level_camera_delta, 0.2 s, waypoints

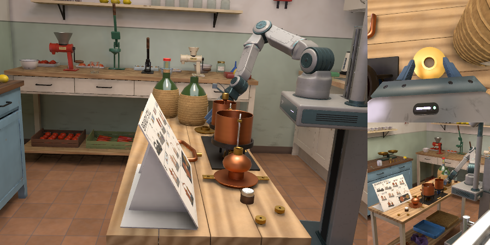R 141 408 1666, -61 79 -3, -5 0 100, 70. Base. Camera 1231, 1 25 97, 100 -5 0

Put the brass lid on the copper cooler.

R496509500500500500500 B500500500
